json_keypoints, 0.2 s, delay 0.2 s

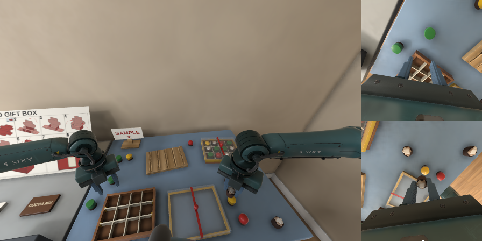R 307 -215 94, 0 -1 -100, -70 -71 1, 26. L 388 219 70, -6 -4 -100, 44 -90 1, 44. Base. Camera 117 -12 520, 83 -11 -55, -13 -99 0
{"right": {"points": [306.8, -213.8, 214.4, 322.8, -198.3, 94.3, 290.5, -231.1, 94.6]}, "left": {"points": [395.7, 224.1, 189.7, 402.3, 190.6, 70.3, 373.9, 248.1, 69.8]}, "base": [0.0, 0.0, 0.000]}

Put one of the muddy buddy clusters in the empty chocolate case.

{"right": {"points": [309.6, -114.4, 214.2, 323.8, -99.9, 94.2, 294.9, -129.2, 94.3]}, "left": {"points": [447.0, 249.5, 185.7, 458.5, 216.0, 66.6, 415.7, 263.7, 66.4]}, "base": [-0.2, 0.0, 0.000]}
